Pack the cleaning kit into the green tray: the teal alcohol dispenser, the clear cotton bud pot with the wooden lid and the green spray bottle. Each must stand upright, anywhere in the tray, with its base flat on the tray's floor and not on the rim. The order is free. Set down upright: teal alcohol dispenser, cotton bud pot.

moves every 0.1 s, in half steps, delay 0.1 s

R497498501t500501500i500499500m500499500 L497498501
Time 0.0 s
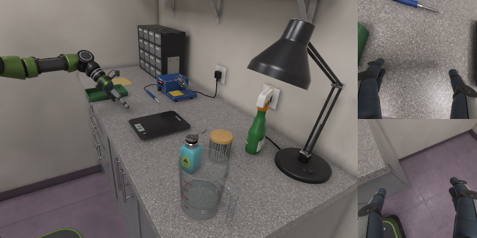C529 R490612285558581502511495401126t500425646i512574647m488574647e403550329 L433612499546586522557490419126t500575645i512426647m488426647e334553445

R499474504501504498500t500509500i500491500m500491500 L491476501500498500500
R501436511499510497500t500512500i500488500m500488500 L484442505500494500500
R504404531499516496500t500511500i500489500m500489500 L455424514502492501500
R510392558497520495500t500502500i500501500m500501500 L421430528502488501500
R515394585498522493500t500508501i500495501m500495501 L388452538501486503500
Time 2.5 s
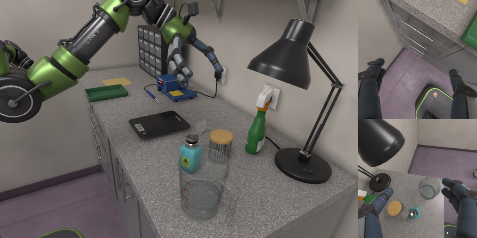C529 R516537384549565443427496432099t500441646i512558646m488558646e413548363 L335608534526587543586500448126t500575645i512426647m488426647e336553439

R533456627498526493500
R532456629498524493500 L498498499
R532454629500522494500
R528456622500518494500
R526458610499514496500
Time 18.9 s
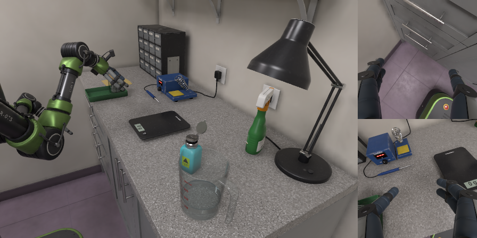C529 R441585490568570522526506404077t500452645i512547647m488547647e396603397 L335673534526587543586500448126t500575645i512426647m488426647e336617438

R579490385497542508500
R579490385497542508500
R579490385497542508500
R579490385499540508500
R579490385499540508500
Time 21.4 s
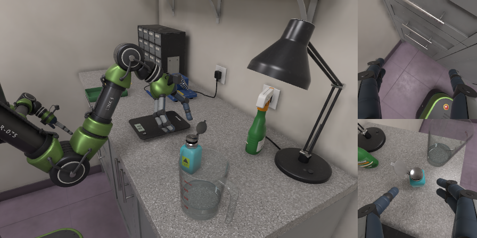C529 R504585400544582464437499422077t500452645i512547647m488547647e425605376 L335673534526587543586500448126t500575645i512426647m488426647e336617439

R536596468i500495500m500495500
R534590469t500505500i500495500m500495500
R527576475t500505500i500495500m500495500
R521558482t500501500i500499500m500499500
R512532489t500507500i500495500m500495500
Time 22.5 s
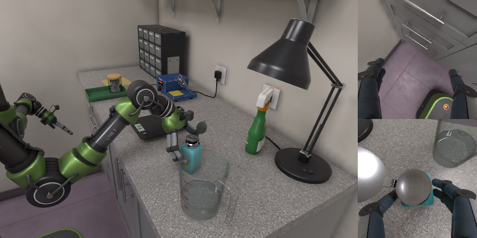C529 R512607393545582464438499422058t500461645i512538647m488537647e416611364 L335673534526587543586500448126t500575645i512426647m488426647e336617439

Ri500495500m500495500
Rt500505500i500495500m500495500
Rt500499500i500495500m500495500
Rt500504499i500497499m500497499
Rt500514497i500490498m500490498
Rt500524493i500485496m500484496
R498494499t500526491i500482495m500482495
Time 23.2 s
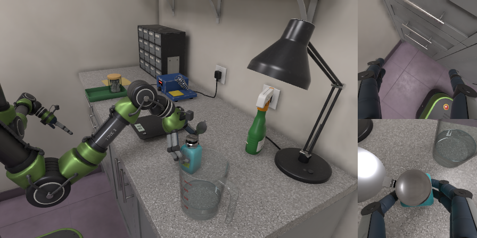C529 R512607393545582464438499422048t500467645i512532646m488532646e416611364 L335673534526587543586500448126t500575645i512426647m488426647e336617439

R498476499t500526492i500480495m500480495
R495452503500498500500t500524492
R479434525501494498500i500479495m500479495
R457428551500488500500
R435438579500480500500
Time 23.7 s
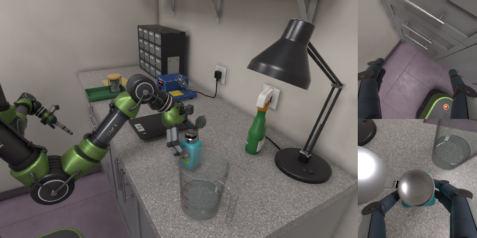C529 R512601394545582465439500421045t500469644i512532646m488532646e418610366 L335673534526587543586500448126t500575645i512426647m488426647e336617439

R423454596500472500500
R415472606500466500500
R412480610500464500500
R412484610499462502500
R413486608501460503500
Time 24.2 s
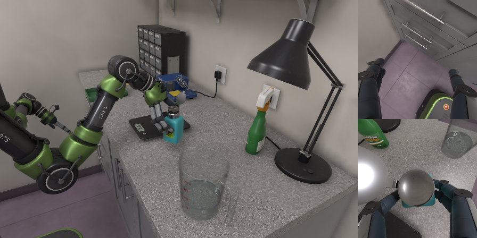C529 R496592414552582474456500410045t500469644i512532646m488532646e416609374 L335673534526587543586500448126t500575645i512426647m488426647e336617439

R413486608502458501500
R413486608502458501500
R411486607500456500500
R413486608500456500500
R413486608499454502500
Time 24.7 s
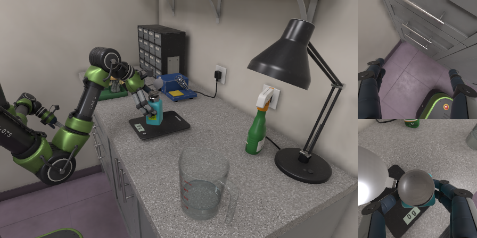C529 R478589439557582491484499401045t500469644i512532646m488532646e411608380 L335673534526587543586500448126t500575645i512426647m488426647e336617439

R415486608501454503500
R413484608501454503500
R413486608502454501500
R413484608502452501500
R415486606502452501500
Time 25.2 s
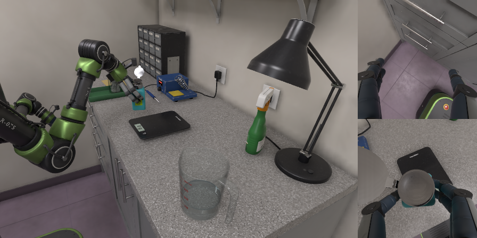C529 R460587463556582509518499402045t500469644i512532646m488532646e407605389 L335673534526587543586500448126t500575645i512426647m488426647e336617439

R415484606502454501500
R415486606502454501500
R415484608500454500500
R415484608500456500500
R417484609502456501500
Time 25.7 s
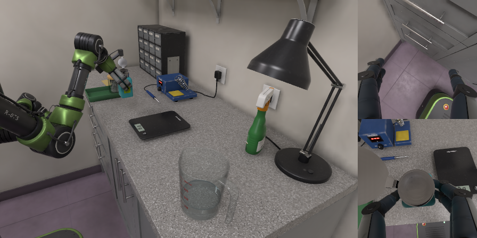C529 R442584487550582528550499413045t500469644i512532646m488532647e404600399 L335673534526587543586500448126t500575645i512426647m488426647e336617438

R417484607502458501500
R417484607502460501500
R415484606502462501500
R415484608502462501500
R417484607502464501500
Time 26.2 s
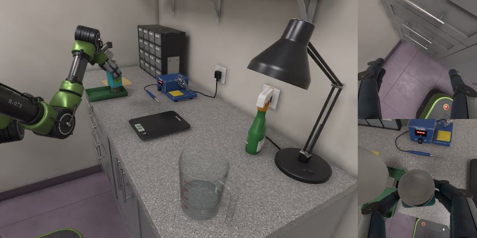C529 R424581511539582541574499432045t500469644i512532646m488532647e401591412 L335673534526587543586500448126t500575645i512426647m488426647e336617438

R424484601502470501500
R432486587502478501500
R453490558
R478494526502494501500
R494496504
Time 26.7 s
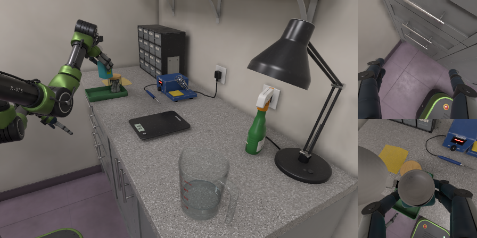C529 R408579532530582548586499448045t500469644i512532646m488532647e397578423 L335673534526587543586500448126t500575645i512426647m488426647e336617438

hold
hold
hold
hold
R499524497
R499552497
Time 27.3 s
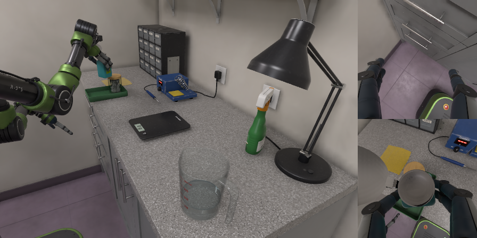C529 R407579533529582549586499449045t500469644i512532646m488532647e397578424 L335673534526587543586500448126t500575645i512426647m488426647e336617438

R497578497
R496586499
R497586497
R499580497
R499568496
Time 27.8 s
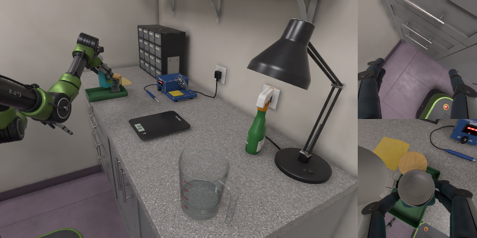C529 R407594534529582549586499449045t500469644i512532646m488532647e396583419 L335673534526587543586500448126t500575645i512426647m488426647e336617438

R499552496t500523493i500479494m500479494
R499538496
R499524497
R499512497
R499506497498500499500t500518496i500484496m500484496
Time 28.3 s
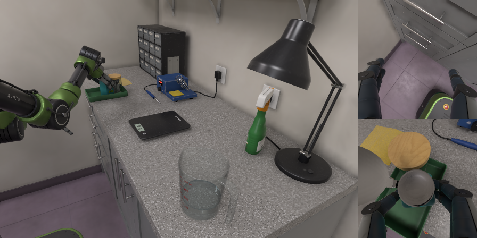C529 R407606534529582549586499449045t500469644i512532646m488532646e395587416 L335673534526587543586500448126t500575645i512426647m488426647e336617438

Rt500506499i500494499m500494499
Rt500499500i500501500m500501500
Rt500498500i500502500m500502500
Rt500497500i500503500m500503500
Rt500497500i500504500m500504500
Rt500492500i500507500m500507500
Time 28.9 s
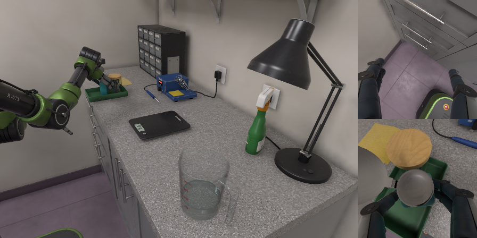C529 R407606534530583548586499449051t500466645i512534646m488534646e395587416 L335673534526587543586500448126t500575645i512426647m488426647e336617438

hold
hold
hold
hold
hold
R488468479t500500501
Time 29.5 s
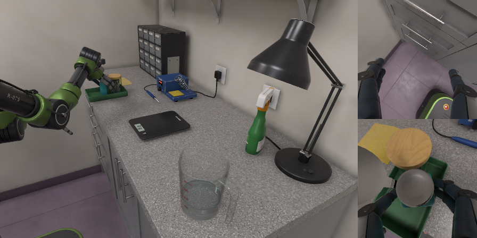C529 R407607534530583548586499449065t500458645i512541646m488541646e395587416 L335673534526587543586500448126t500575645i512426647m488426647e336617438

R480436459t500505501i500496500m500496500
R480406434501498496500i500495500m500495500
R492398417503498492500t500505500i500495500m500495500
R519406405506494477500i500498500m500498500
R544424401508490463500t500510498i500493499m500493499
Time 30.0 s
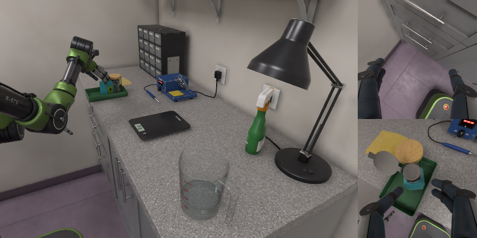C529 R404592523531581550587497450056t500463646i512536646m488536646e394590414 L335673534526587543586500448126t500575645i512426647m488426647e336617438

R568442405510486453500t500503500i500498500m500498500
R579456411509486448500t500499500
R584464414506486445500t500496501
R585468419504486444500
R583472423502486444500m500501500
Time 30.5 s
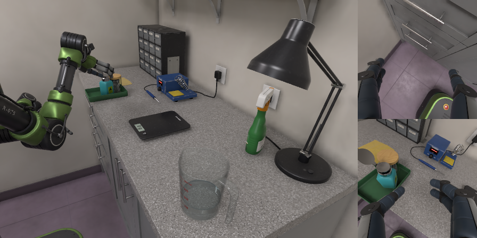C529 R419580504551563559586470458051t500465645i512534646m488534646e395599404 L335673534526587543586500448126t500575645i512426647m488426647e336617438

R582474426500484445500
R579478428495484446500i500501500
R579478430493484445500
R577480429493486447500
R576482431491486446500
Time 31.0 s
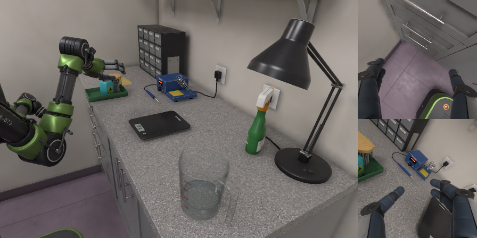C529 R439574488565538566569434470052t500464646i512534646m488534646e399606391 L335673534526587543586500448126t500575645i512426647m488426647e336617439

R576482431488484447500
R576480433486484449500
R575480435483484450500
R573480434481484449500
R572478436477484450500
